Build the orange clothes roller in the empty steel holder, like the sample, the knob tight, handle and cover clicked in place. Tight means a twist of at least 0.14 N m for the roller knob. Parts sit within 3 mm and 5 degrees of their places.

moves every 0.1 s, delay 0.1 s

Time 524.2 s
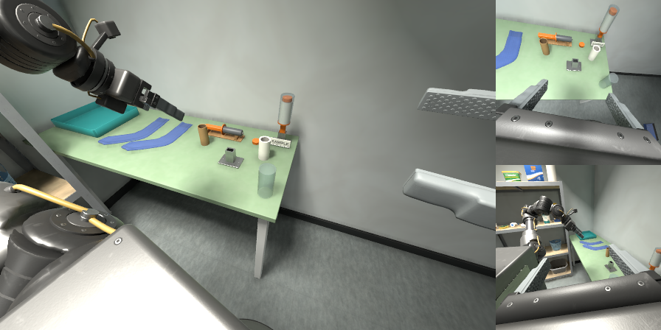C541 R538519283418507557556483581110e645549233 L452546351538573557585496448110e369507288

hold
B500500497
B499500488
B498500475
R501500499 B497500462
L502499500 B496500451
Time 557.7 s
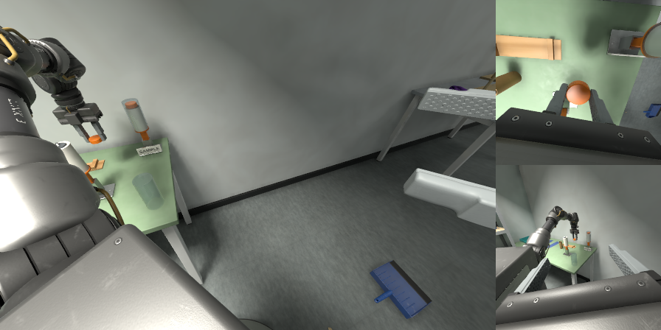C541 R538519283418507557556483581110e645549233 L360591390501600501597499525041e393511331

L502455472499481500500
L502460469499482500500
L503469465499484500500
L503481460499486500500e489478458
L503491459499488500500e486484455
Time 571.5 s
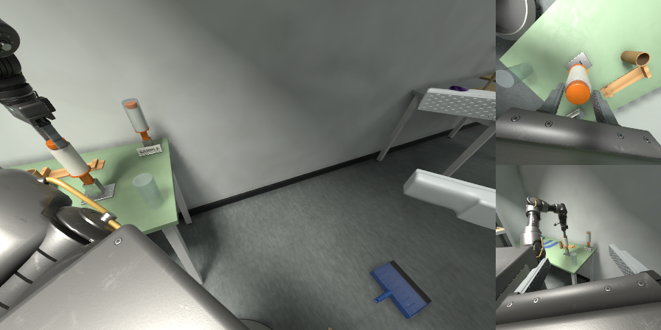C541 R538519283418507557556483581110e645549233 L362575358500600500407500538052e381495298

L501500500500444500500e500500500
L500500500500444500500e500500500
L499499500500456500500
L500500500500477500500
hold
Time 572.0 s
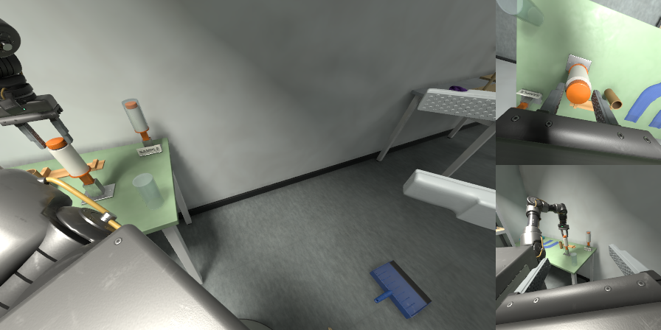C541 R538519283418507557556483581110e645549233 L362575358500600500411500454052e381495298

hold
L500499500500500500483
hold
L500500500
hold
hold
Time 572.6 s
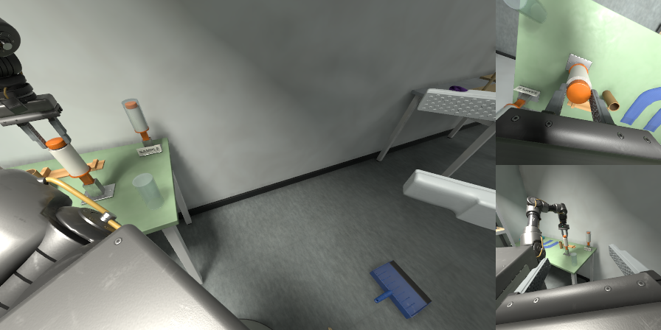C541 R538519283418507557556483581110e645549233 L362575358500600500413500451041e380496298

hold
L500500500500513500500
L500500500500535500500
L500500499500552500500e512487501
L500500499500558500500
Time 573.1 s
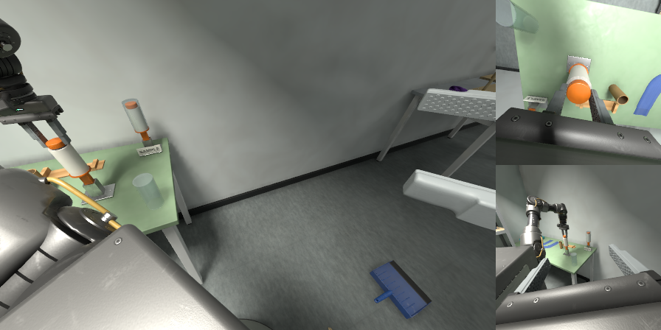C541 R538519283418507557556483581110e645549233 L362575358500600500402500480041e381495298

L500500500500559500500
L500500500500560500500
L500500499500560500500
L500501500500559500500
L499501500500558500500e515488505
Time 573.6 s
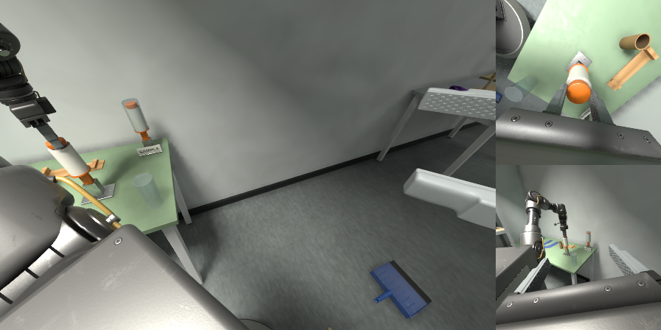C541 R538519283418507557556483581110e645549233 L362575358500600500433500574041e387488299

L499501500500559500500
L499501500500560500500
L499501500500559500500
L499501500500558500500
L499501501500560500500
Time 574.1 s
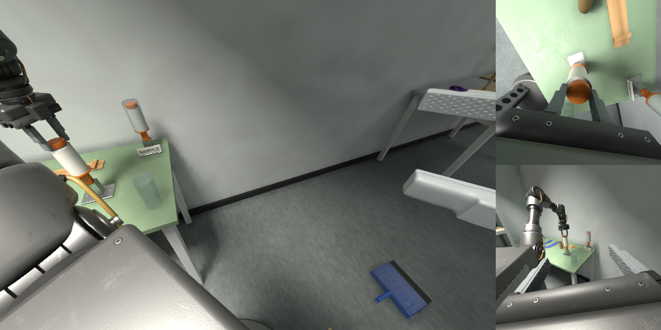C541 R538519283418507557556483581110e645549233 L362575358500600500529500596041e395483302

L499501501500560500500
L499501501500559500500
L499501501500558500500
L499501501500558500500
L500501501500559500500
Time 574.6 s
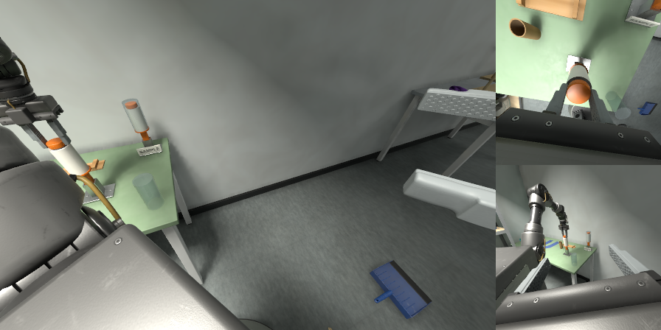C541 R538519283418507557556483581110e645549233 L362575358500600500597500524041e401480306

L500501501500559500500
L500501501500560500500e515498513
L500501501500560500500
L500501501500559500500
L500501501500559499500e504501505
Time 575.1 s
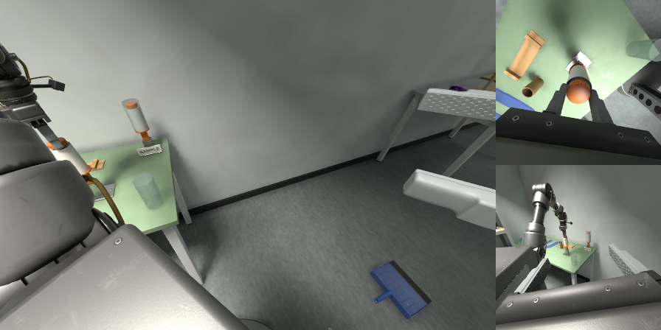C541 R538519283418507557556483581110e645549233 L362575358499600500569500428041e409479311

L501501501500559499500e500501501
L501501501500559499500e499500499
L501501501500559500500e499500500
L501501500500559499500e499500500
L501501500500547499500e499501500
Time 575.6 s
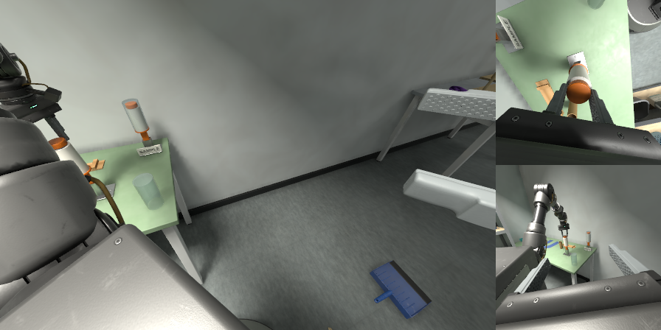C541 R538519283418507557556483581110e645549233 L362575358499600500474500403041e410479313

L501501500500525500500
hold
hold
hold
L501501500500499499511
hold
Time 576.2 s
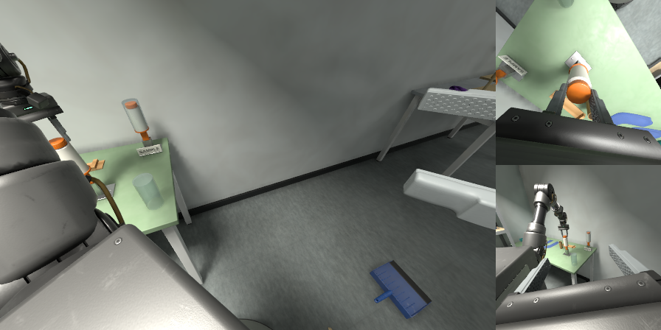C541 R538519283418507557556483581110e645549233 L362575358500600500444500417041e411479313

hold
hold
L500499500500487500500
L500499500500465500500
L500500500500448500500
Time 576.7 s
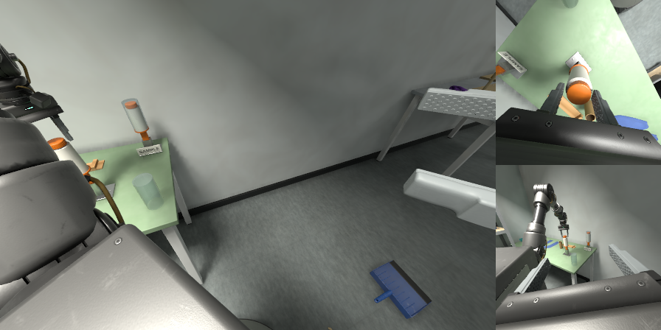C541 R538519283418507557556483581110e645549233 L362575358500600500455500411052e410479312

L500500499500442500500
L500500499499441500500
L500500500499441500500
L500500500500441500500
L500500500500441501500
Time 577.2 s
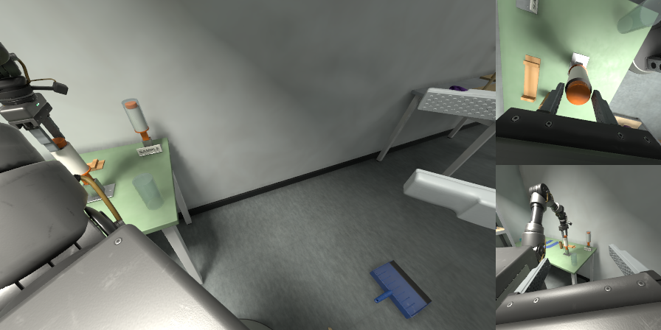C541 R538519283418507557556483581110e645549233 L362575358500600500551500414052e404479307

L500500500500440501500
L500500500500441500500
L500500500500442500500
L500499500500441500500
L500500500500441500500
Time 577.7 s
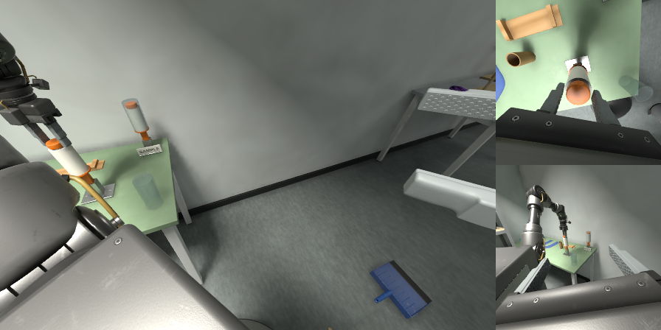C541 R538519283418507557556483581110e645549233 L362575358500600500600500500052e397482302

L500500500500440500500
L500500500499441500500
L500500500499441500500
L500500500500441500500
L500500500500441500500
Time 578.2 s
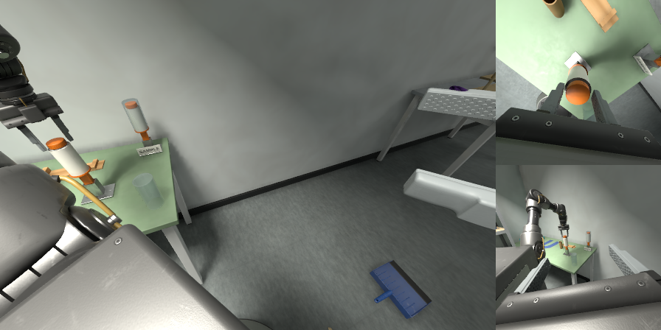C541 R538519283418507557556483581110e645549233 L362575358500600500559500580052e390486300

L500499499500441500500
L500500500500441500500
L500500500500441500500
L500500500499442500500
L500500500499441500500e492510501
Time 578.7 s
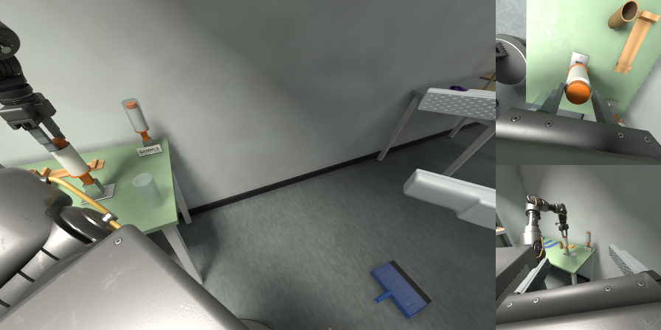C541 R538519283418507557556483581110e645549233 L362575358500600500452500587052e383493298

L500500500500441500500e496505501
L500500500500440500500e500500500
L500499500500441500500
L501500500500441500500e500500500
L500500500500441500500e500499500
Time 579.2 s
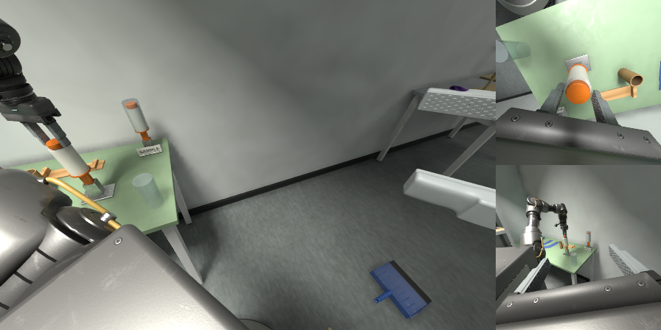C541 R538519283418507557556483581110e645549233 L362575358500600500400500503052e380496298

L500500499500453500500e502497500
L500500500500475500500
hold
hold
L500500500500501500483
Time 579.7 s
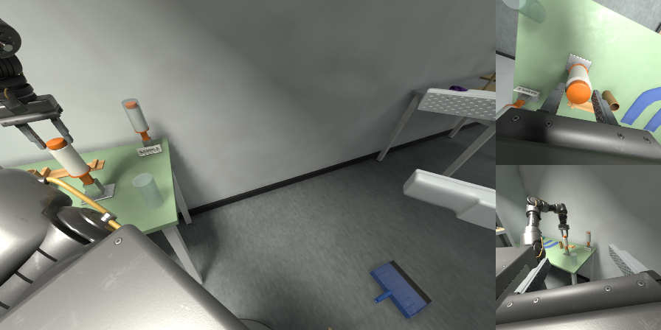C541 R538519283418507557556483581110e645549233 L362575358500600500412500452052e381495298

hold
hold
hold
hold
hold
L500499500500511500500
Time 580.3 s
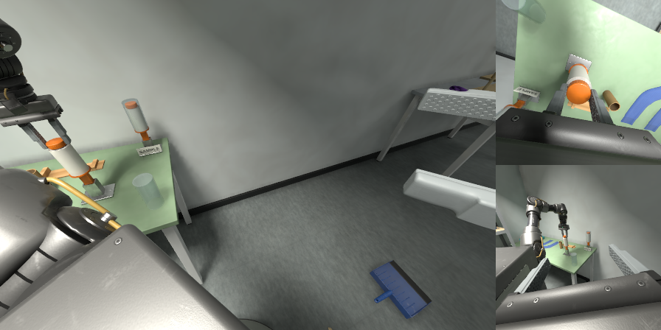C541 R538519283418507557556483581110e645549233 L362575358500600500412500452041e381495298

L500500500500532500500
L500500500500549500500
L500500500500556500500e513486501
L500500500500556500500
L500500499500557500500
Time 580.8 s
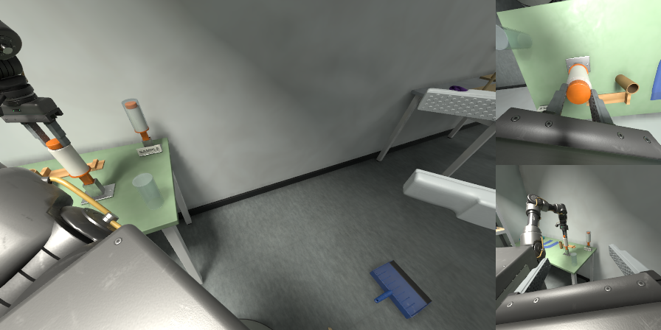C541 R538519283418507557556483581110e645549233 L362575358500600500400500508041e384492299

L500500500500557500500
L500500500500556500500
L500500500500556500500
L499500500500556500500
L499500500500556500500e516490506
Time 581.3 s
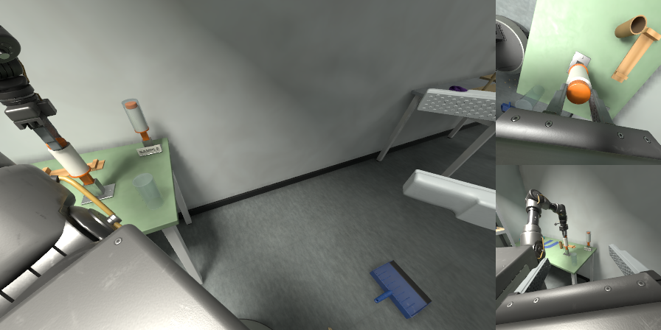C541 R538519283418507557556483581110e645549233 L362575358500600500452500588041e390486300

L499500500500556500500
L499500500500557500500
L499500500500557500500
L499500501500556500500
L499500501500556500500
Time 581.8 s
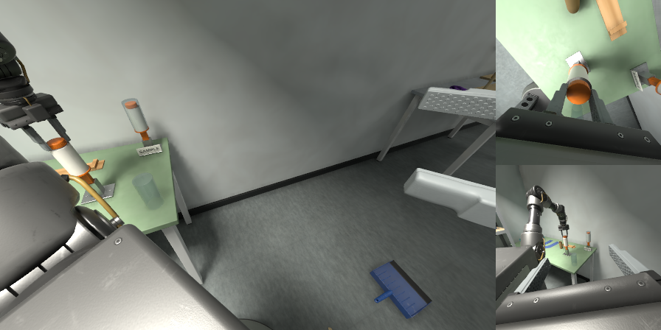C541 R538519283418507557556483581110e645549233 L362575358500600500546500589041e397482303

L499500501500556500500
L499500501500555500500
L500500501500556500500
L500500501500556500500
L500500501501556500500
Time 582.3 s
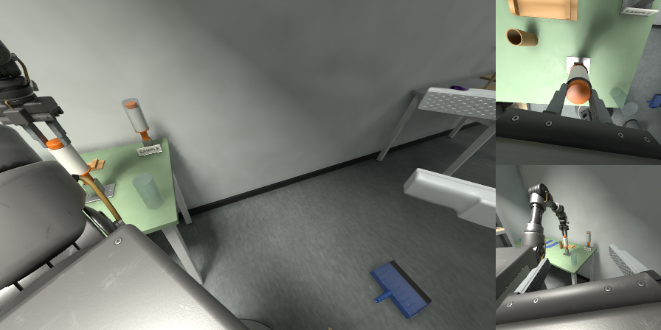C541 R538519283418507557556483581110e645549233 L362575358500600500599500511041e404479307

L500500501501556500500
L500500501500557500500e513499514
L500500501500556500500
L500500501500556500500e506500507
L501500501500556500500e501501501
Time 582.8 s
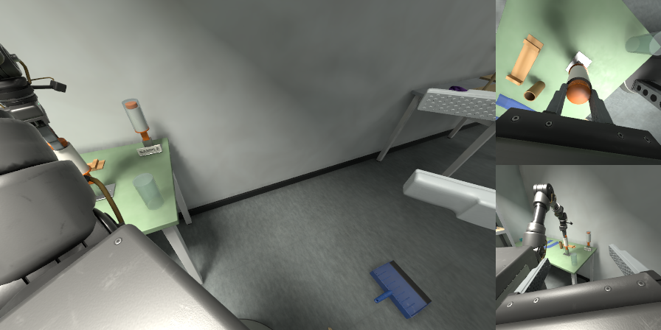C541 R538519283418507557556483581110e645549233 L362575358500600500571500430041e410479313

L501500501500556500500e500501499
L501500501500556500500e500500500
L501500500500545499500
L501500500500526499500
L500500500500509500500
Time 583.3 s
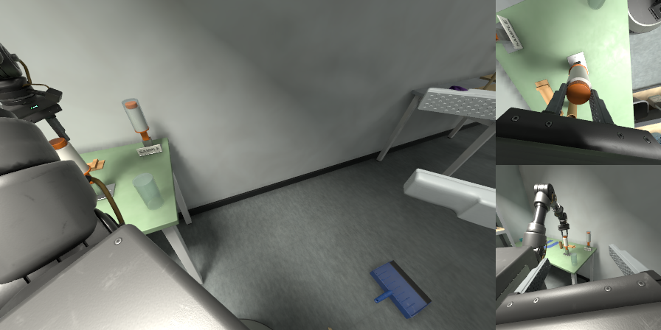C541 R538519283418507557556483581110e645549233 L362575358500600500479500402042e410479313

hold
hold
L500500501500501500525
hold
hold
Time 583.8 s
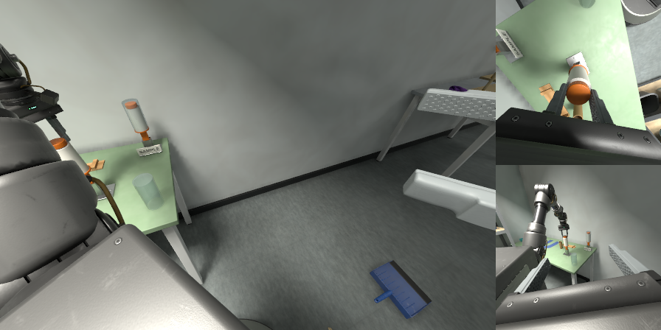C541 R538519283418507557556483581110e645549233 L362575358500600500472500404041e410479313

hold
hold
L499495500e492498489
L500490499500500500517e486497480
L503486498501499499500e485496476
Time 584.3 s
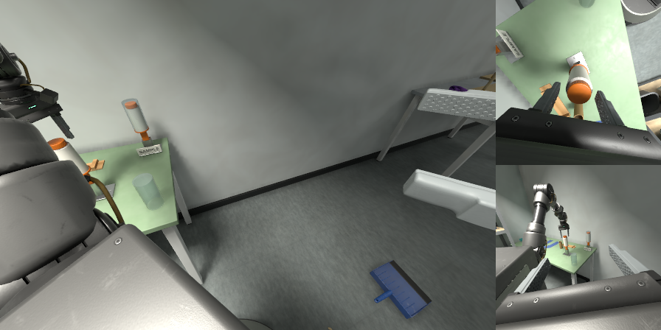C541 R538519283418507557556483581110e645549232 L362574358500600500471500404073e409479312

L507485497501496498500e487496478
L513488496500493496500e486497478
L519495495500490494500e485499478
L524505493501487492500
L528513492502485491500
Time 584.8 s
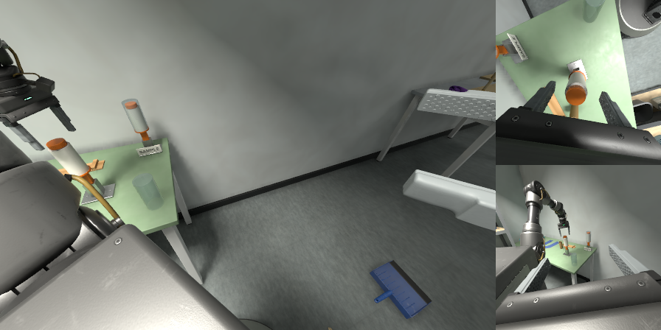C541 R538519283418507557556483581110e645549233 L368570356507600502482503402083e402477300

L529517491502484490500
L531518491502484489500
L530518491501484489500e473514474
L530518491501484490500e467521471
L531519491502484490500e462529469
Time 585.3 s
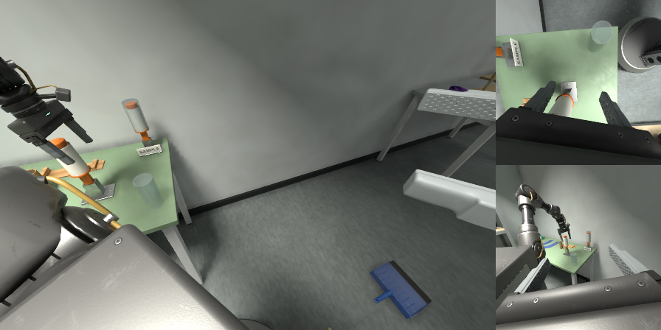C541 R538519283418507557556483581110e645549233 L383578352523597509511506401083e391481288

L533520491502484490500e463532470
L534520490502483489500e471529475
L535520491501484490500e477525479
L535521490501484490500e481524482
L533520491502485490500e484522485
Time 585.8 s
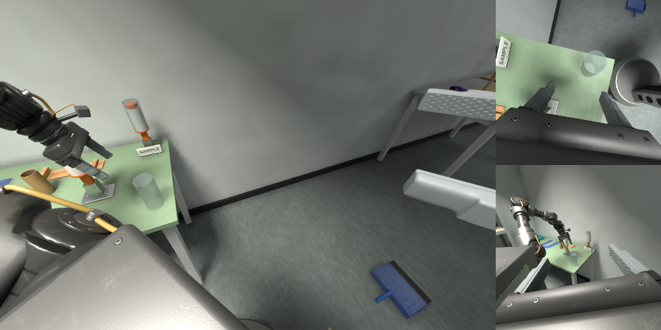C541 R538519283418507557556483581110e645549233 L399588348534592519538505407083e375495275

L529517491502486491500e487519488
L524513493501489493500e489516492
L516509495501493495500e493511495
L510506497500496497500e496507498
L504503499500498499500
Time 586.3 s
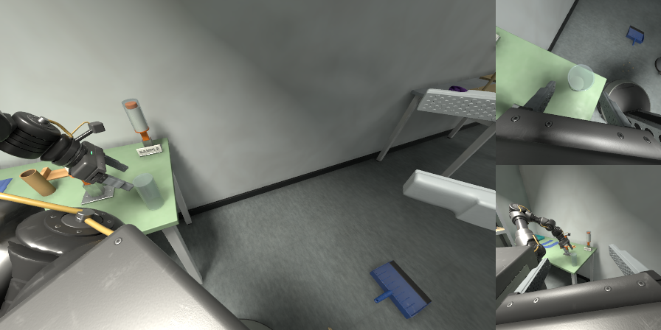C541 R538519283418507557556483581110e645549233 L412596344542586530557501418083e369504269

hold
hold
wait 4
L499500499
hold
hold
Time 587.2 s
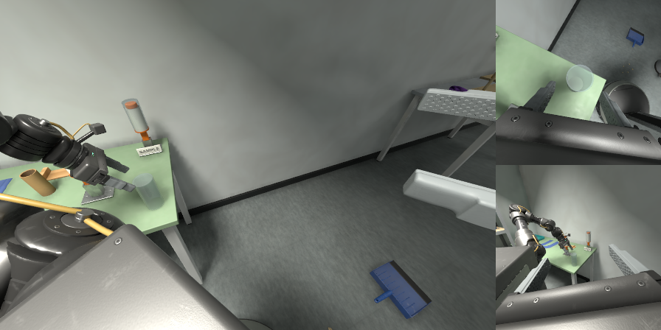C541 R538519283418507557556483581110e645549233 L413597344541586530558500419083e368505269

hold
L502503501
L504507503
L507513505
L509519507
L512525509
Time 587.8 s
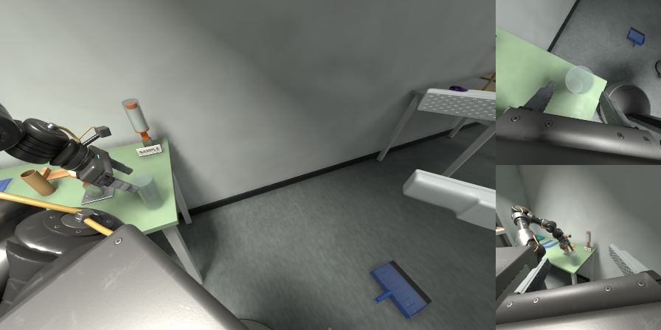C541 R538519283418507557556483581110e645549233 L415600345542586530558500419083e367507272

L514528510
L514527509
L512522508
L509516505
L505510503
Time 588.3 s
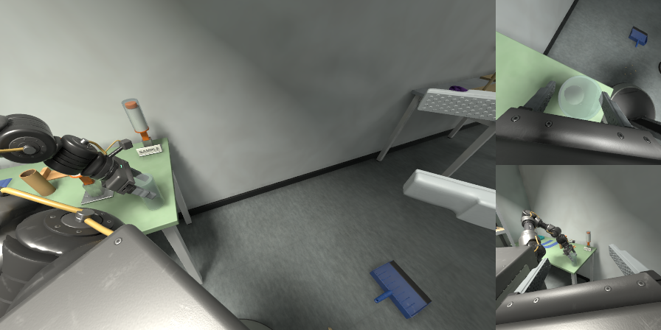C541 R538519283418507557556483581110e645549233 L421613349542586530558500419083e364516284

L502505501
hold
hold
L500499500500500500460
L500499500500500500460
L500500500500500500460
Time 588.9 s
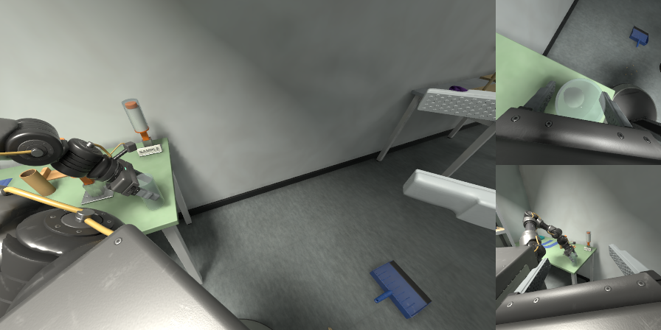C541 R538519283418507557556483581110e645549233 L422615350541586530558500419083e364518287

L500500500500500500460
L500500500500500500460
L500500500500500500490
L500499500500500500490
L500495500500498500490
L499489501500496500500
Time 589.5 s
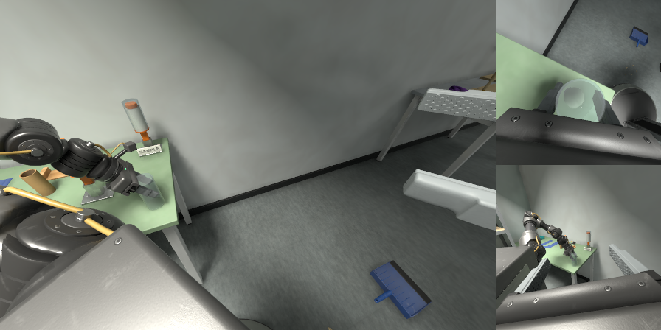C541 R538519283418507557556483581110e645549233 L422615350541586530558500419058e364518287

L497480501500493500500
L493472502500490500500
L488464503500486500500
L482459504500483500500
L476457505500481500500
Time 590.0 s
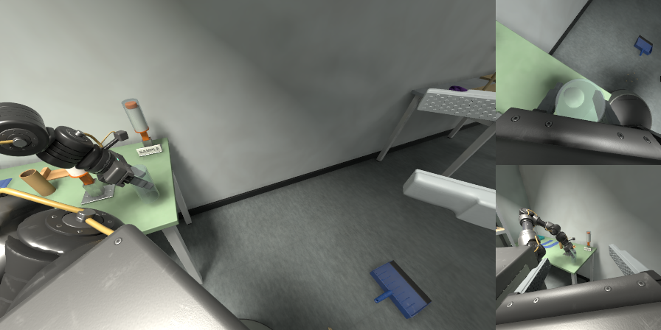C541 R538519283418507557556483581110e645549233 L419604351537586536569500428058e366510280

L472458506500481500500
L471459507500481500500e505491471
L470459507501481500500e498505473
L469459507501481500500e493513478
L469459507500481500500e493513487
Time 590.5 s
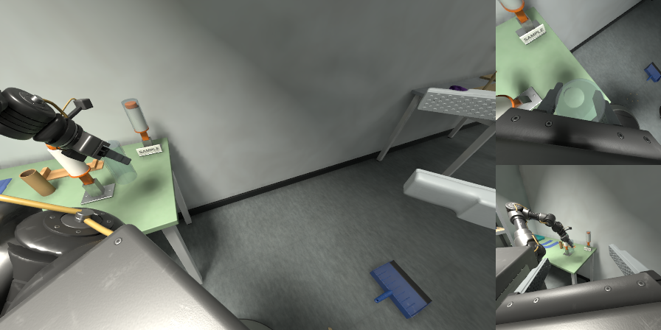C541 R538519283418507557556483581110e645549233 L405582354523586546589500455058e369503265

L470459506500480500500e493513495
L470460506500481501500e494510502
L469460506500481501500e496506507
L468462506499481500500e503494507
L466467507500481500500
